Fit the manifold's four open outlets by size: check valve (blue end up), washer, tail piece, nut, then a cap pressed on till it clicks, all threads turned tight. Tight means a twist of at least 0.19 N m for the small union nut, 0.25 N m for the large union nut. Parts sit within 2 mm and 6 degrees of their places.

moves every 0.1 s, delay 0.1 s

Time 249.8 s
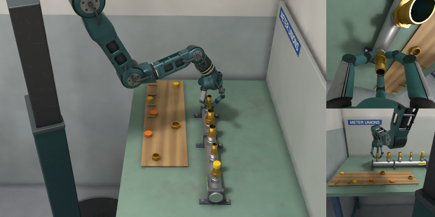C537 R550763605499600500402499520026t500478651i518511651m482511651e473712582

R500500500499559500500t500504498i491495496m508495496
R501499500499552500500t500504499i493496497m507496497
R501499500499518500500t500501499i498499499m502499499
R500499500500479500500t500499500i501500500m499500500
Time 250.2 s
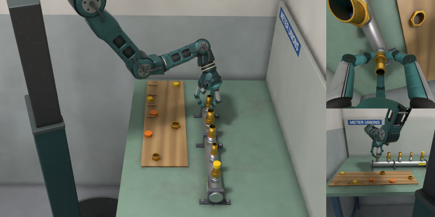C537 R551763605500600500447500585026t500478651i518511651m482511651e482706590

R500500500501454500500t500498500i501500500m499501500
R499500499501445500500t500498500i501501500m498501500
R500500499500442500500t500497500i502501500m497501500
R500500500500444499500t500499501i499500500m500500501
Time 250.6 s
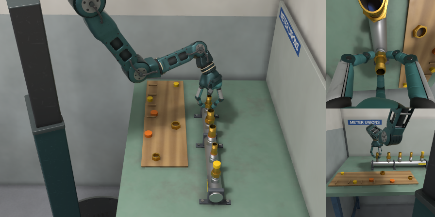C537 R550762605499600500413499550031t500475651i520512652m480512651e476710585

R501500500500459499500t500503500i494496498m506496498
R501500499501476499500t500508498i489494496m511494496
R500500500501489500500t500508497i488493495m511494495
hold
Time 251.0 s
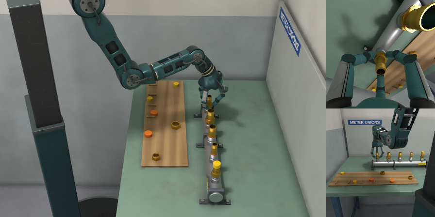C537 R551762605500600500400500492027t500477651i519511652m481511651e472712580

Rt500503499i492495496m507496497
Rt500502499i494497497m505497498
R501500500500504500500i493496497m506497497
R500500500500523500500t500504499i492495497m507496497
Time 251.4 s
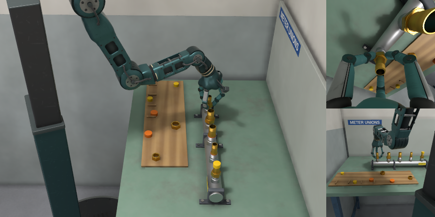C537 R550762605500600500401500489026t500478651i518511651m482510651e472713580

R500500500499545500500t500503499i493496497m506497497
R501500500499557500500t500502499i494497497m505497498
R501500500499559500500t500503499i493496497m507496497
R501500500500559500500t500504498i492495496m508495496
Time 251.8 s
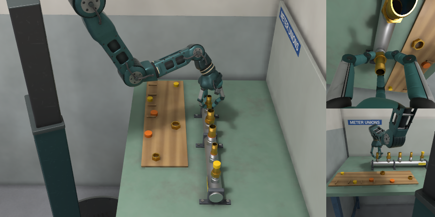C537 R550763605499600500408499540026t500477651i518511651m482511651e475711584

R501500500500552500500i493496497m507496497
R501499500500518500500t500501499i498499499m502499499
R500499500500479500500t500499500i501500500m499500500
R500500500500454500500t500498500i501500500m498501500
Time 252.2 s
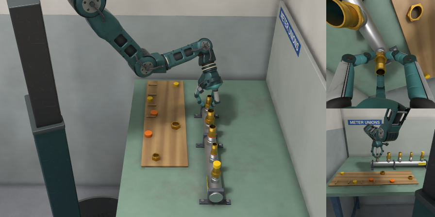C537 R551763605500600500451500587026t500478651i519511652m482510651e483705590

R499500499500445500500t500498500i501501499m498501500
R500500499500442499500t500497500i502501499m498501500
R500500499501444499500t500498501i499500500
R501500500501458499500t500503500i494496499m505497499
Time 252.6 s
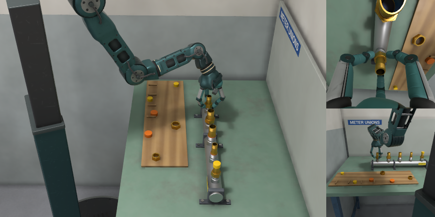C537 R550762605499600500405499531033t500474651i521512651m479512651e474711584

R501500500500479499500t500507498i489494496m510494496
R500501500500513500500t500508497i489493495m511494495
R500500500500541500500t500505498m509495496
R500500500500556500500t500503499i492496497m507496497
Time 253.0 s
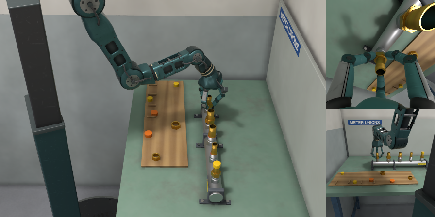C537 R550763604500600500400500502026t500478650i518511651m482511651e472712581

R500500500500559500500i491495496m508495497
R501500500500559500500t500504499m509495496
R501500500499552500500t500503499i493496497m507496497
R501500500499518500500t500501500i498499499m502499499
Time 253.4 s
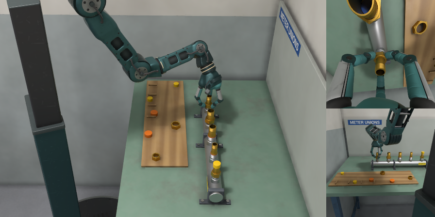C537 R550763605500600501433499574026t500478650i518510651m482511651e479708588

R500500500500480500500t500499500i501500500m499500500
R500500500501455500500t500498500i501500500m499501500
R500500499500445500500t500498500i501501500m498501500
R500500499500441500500t500498500m498501500
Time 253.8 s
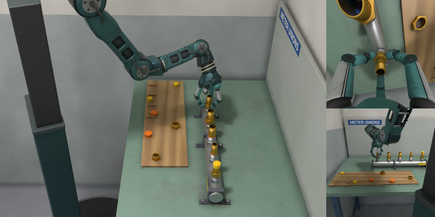C537 R551763605500600500425499567029t500476651i520511651m481511651e478708587

R500500500500444500500t500498501m499500501
R501500500501459499500t500502500i494497498m505497499
R501500500501480499500t500507498i490494496m510494496
R500500500500512500500t500508497i489494495m511494495
